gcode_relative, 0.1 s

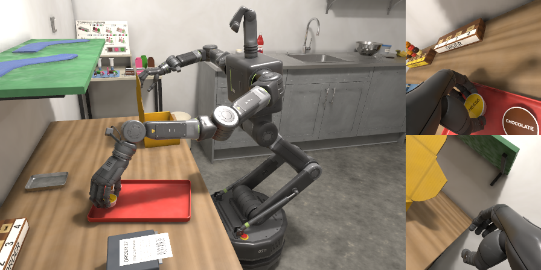R 497 -334 152, 50 18 -85, 80 28 53, 36, tips 15 21 124, 21 72 125, 4 73 125, -13 73 121, -28 75 109. L 717 473 36, 0 0 -100, -83 -55 0, 42, tips 15 -18 124, 22 -74 125, 4 -76 125, -12 -69 122, -28 -71 109. Base. Camera 668 1261 595, -28 -87 -42, -96 29 2

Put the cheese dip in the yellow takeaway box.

T1 G91 G1 X0.0 Y0.0 Z0.0 A0.0 B0.0 C0.0 S36.5
T2 G91 G1 X-5.4 Y-4.8 Z19.9 A0.0 B0.0 C-1.5 S27.0
